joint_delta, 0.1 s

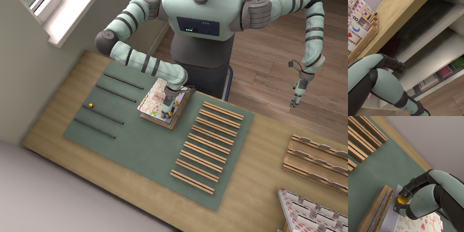R joints 118 41 -97 112 -146 101 -91, 522 -40 855, 0 0 -100, 94 -34 0, 14, tips 14 26 104, 18 54 106, 4 52 105. L joints -50 49 37 125 85 -46 1, 246 505 720, -1 0 -100, -100 0 1, 81, tips 13 10 103, 18 -89 104, 3 -90 105. Torso joints 136. Base. Camera 886 182 1832, -34 -19 -92, -26 96 -10

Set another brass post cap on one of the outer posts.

R499500499499499499500486t500511497i499491497m500497499 L500500500500500500501500 B500500500
